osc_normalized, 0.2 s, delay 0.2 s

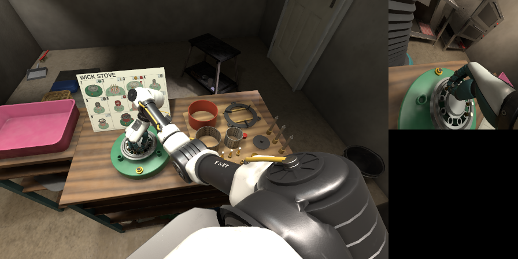R 517 -129 126, -1 9 -100, -19 98 9, 0, tips 15 40 124, 24 53 125, 6 55 125, -10 42 56, -22 42 51. Base. Head -39 52. Camera 51 -50 775, 48 -39 -79, -62 -78 0

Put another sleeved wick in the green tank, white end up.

[0.001, -0.001, -0.030, 0.000, 0.000, 0.000, 1.00, 0.000, 0.000, 0.000, 0.000, 0.000, 0.000, 0.000, 0.000, 0.000, 0.000, 0.000, 0.000, 0.000, 0.000, 0.000, 0.000, 0.000, 0.000, 0.000, 0.000]
